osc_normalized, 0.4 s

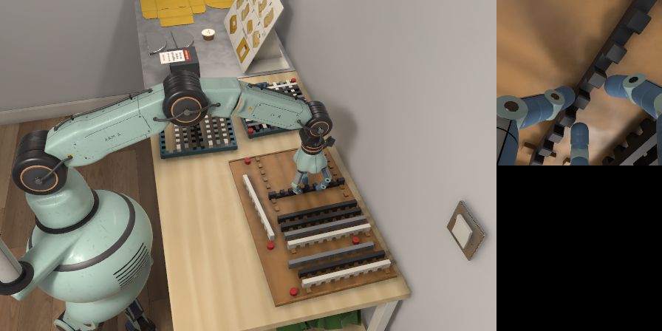R -512 -474 38, 0 0 -100, -73 68 0, 37, tips 0 -13 147, 29 17 147, -29 17 147. Base. Camera -852 399 1073, 37 -59 -72, -85 -53 0

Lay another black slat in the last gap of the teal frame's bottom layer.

[-0.001, 0.000, -0.012, 0.000, 0.000, 0.000, 0.47, 0.000, 0.000, 0.000, 0.000, 0.000, 0.000, 0.000, 0.000, 0.000, 0.000, 0.000, 0.000]
